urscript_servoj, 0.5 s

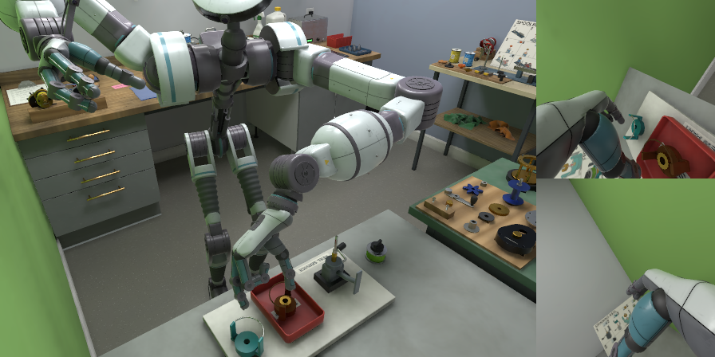R joints 56 140 -25 135 -54 -13 -109, 595 -349 518, 57 73 -38, 82 -54 19, 119, tips 21 -14 152, 30 130 154, 6 130 155. L joints 119 25 -95 101 60 -45 -8, 776 -145 116, 52 5 -85, -8 100 1, 56, tips 21 -5 153, 22 -110 155, 9 -54 93. Torso joints 378. Base. Camera 1271 -335 735, -78 31 -54, 37 93 0
servoj([0.9725, 2.4480, -0.4353, 2.3543, -0.9506, -0.2210, -1.8984]) # right
rq_move(0) # right
set_thumb([0.021, -0.014, 0.152]) # right
set_index([0.030, 0.130, 0.154]) # right
set_middle([0.006, 0.130, 0.155]) # right
servoj([2.0790, 0.4309, -1.6531, 1.7617, 1.0429, -0.7816, -0.1321]) # left
rq_move(134) # left
set_thumb([0.021, -0.005, 0.153]) # left
set_index([0.022, -0.110, 0.155]) # left
set_middle([0.009, -0.054, 0.093]) # left
set_torso([0.378])
set_base([0.000, 0.000, 0.0000])

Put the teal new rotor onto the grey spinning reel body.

servoj([0.9706, 2.4485, -0.4345, 2.3539, -0.9502, -0.2215, -1.8985]) # right
servoj([2.0172, 0.4058, -1.5678, 1.5463, 1.7387, -0.7453, -1.1464]) # left
set_index([0.022, -0.111, 0.155]) # left
set_middle([0.008, -0.054, 0.092]) # left
set_base([0.000, 0.000, 0.0003])
